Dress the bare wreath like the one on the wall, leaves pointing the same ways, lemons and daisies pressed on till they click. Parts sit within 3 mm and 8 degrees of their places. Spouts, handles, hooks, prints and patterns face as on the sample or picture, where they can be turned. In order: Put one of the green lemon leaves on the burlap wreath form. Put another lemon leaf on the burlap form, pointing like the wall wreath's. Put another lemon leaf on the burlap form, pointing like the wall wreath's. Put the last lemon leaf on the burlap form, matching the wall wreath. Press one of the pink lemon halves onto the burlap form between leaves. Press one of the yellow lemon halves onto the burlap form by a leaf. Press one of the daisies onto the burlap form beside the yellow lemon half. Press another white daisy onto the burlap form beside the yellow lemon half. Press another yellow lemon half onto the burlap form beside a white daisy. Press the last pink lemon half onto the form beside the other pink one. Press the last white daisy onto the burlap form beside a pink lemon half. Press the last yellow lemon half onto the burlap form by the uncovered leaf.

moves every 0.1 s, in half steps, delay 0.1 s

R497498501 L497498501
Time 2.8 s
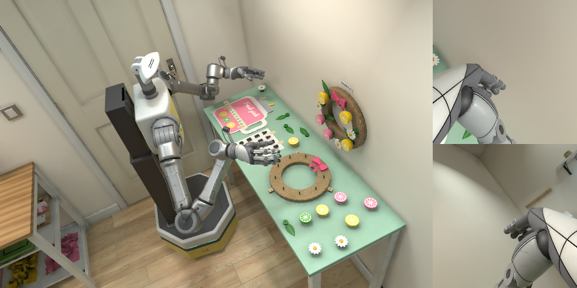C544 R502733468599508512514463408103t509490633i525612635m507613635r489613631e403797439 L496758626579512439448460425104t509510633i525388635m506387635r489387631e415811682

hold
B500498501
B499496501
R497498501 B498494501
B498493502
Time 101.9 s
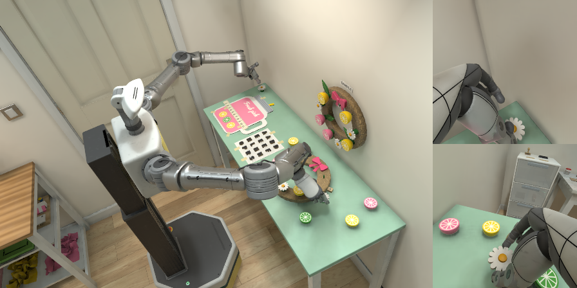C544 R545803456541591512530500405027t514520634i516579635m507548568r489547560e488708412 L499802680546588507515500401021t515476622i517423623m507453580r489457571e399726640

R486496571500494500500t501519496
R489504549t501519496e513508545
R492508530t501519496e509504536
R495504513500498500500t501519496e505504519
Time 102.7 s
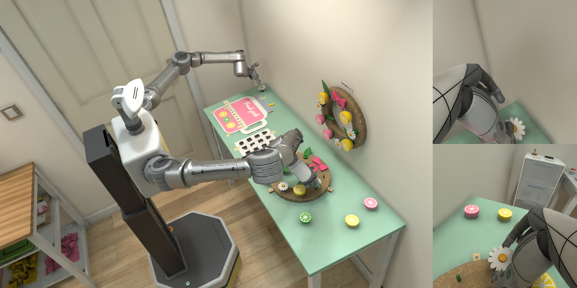C544 R542803474540591514533499406027t514520634i516579635m507548568r489547560e492709426 L499802680546588507515500401021t515476622i517423623m507453580r489457571e399726640

Rt501519496
R499500497t501519496
R500500496t501519496
Rt501519496
Rt501519496
Rt501519496
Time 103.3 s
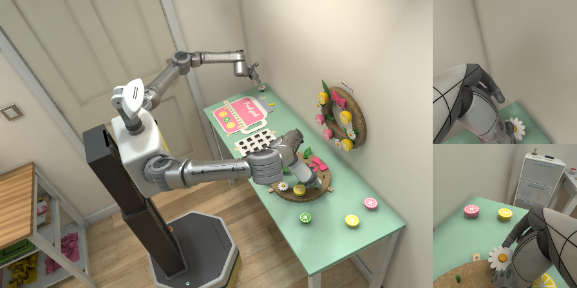C544 R543804474540591514533499406027t514520634i516579635m507548568r489547560e492709426 L499802680546588507515500401021t515476622i517423623m507453580r489457571e399726640

Rt501519496
R498498499500498500500t502524495i503476494
R498500499502492501500t502525494i503475493
R497502498502490501500t502526494i503474493
R497504498500492500500t502525494i503475493
R498506499t502524495i503476494
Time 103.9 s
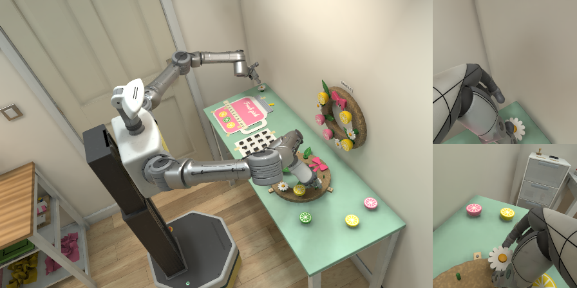C544 R542804474539591516538500407026t514520634i516578635m507548568r489547560e492709424 L499802680546588507515500401021t515476622i517423623m507453580r489457571e399726640

R498508499t502523495i503477494
R498510499t502522495i503478494
R498510499t501521496i502480495
R498510499t502520496
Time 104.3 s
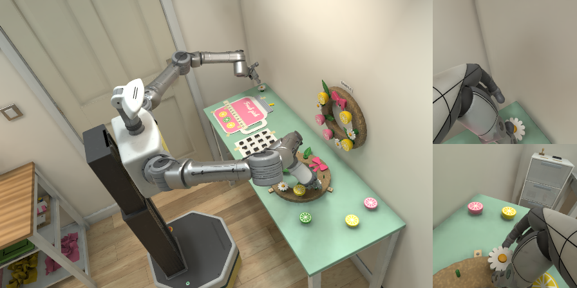C544 R542806474539591516539500408027t514520634i517578635m507548568r489547560e492710425 L499802680546588507515500401021t515476622i517423623m507453580r489457571e399726640

R497510498t502520496
R497510498t501520496i502481495
R498510499t501519496
R498510499t501518497i502482496
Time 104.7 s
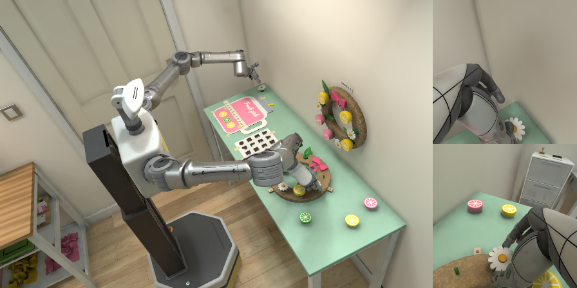C544 R542809474539591516539500408027t514520634i516578635m507548568r489547560e492712425 L499802680546588507515500401021t515476622i517423623m507453580r489457571e399726640

R498508499t500509499i501491499
R498504499t500499500i501500500
R498498499i500501500
R498492499
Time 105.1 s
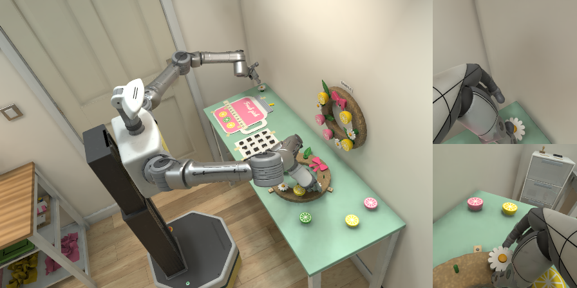C544 R542811474539591516539500408028t513519634i516579636m507548568r489547560e493713426 L499802680546588507515500401021t515476622i517423623m507453580r489457571e399726640

R498488499t500499500i499500500
R498486499t500499500i500501500
R498486499t499497500i500503500
R499486497t501504500i501497500m500499512r500497511
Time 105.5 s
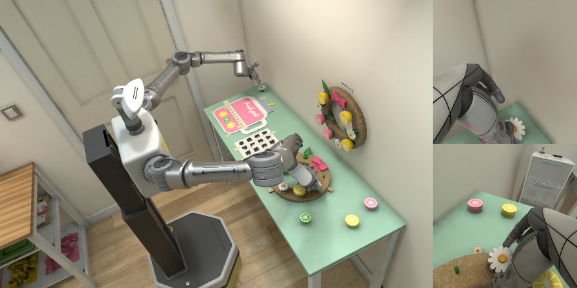C544 R542809474539591516539500408031t513517634i516581636m507548568r489547560e492712425 L499802680546588507515500401021t515476622i517423623m507453580r489457571e399726640

R499490497t501506500i500495500
Rt501510500
Rt501505500i500495500
R498500499t501504500i500496500
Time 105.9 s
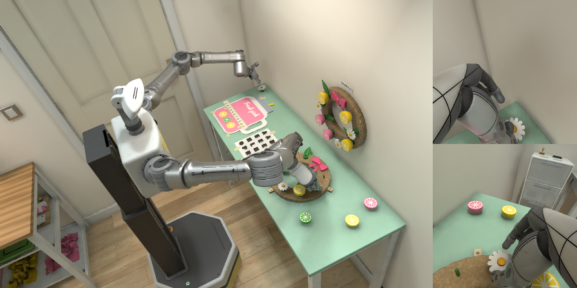C544 R542807474539591516539500408023t514523634i516578636m507547579r489544571e492711425 L499802680546588507515500401021t515476622i517423623m507453580r489457571e399726640

R498502499
R497502498t501512497i502487497m500500498r500500498
R497506498t500501500i500499500m500500501r500499500
R498508499m500500501
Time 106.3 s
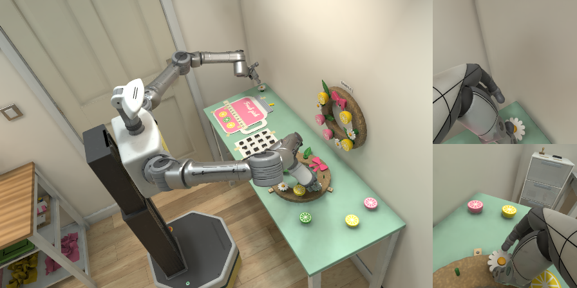C544 R542808474539591516539500408014t515529634i517571635m507547579r489544571e492711425 L499802680546588507515500401021t515476622i517423623m507453580r489457571e399726640

R499512497r500500501
R499514497i499506501
R499518497i499506501
R499522497i498508501
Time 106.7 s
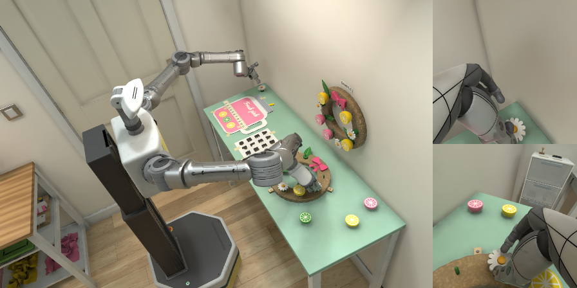C544 R542808474540590516539499408013t515528634i517569634m507547580r489543571e492712425 L499802680547588507515500401021t515476622i517423623m507453580r489457571e399726640

R499526497i498509502
R502502497500500500500t500498501
R502502497501500503500i497510502
hold
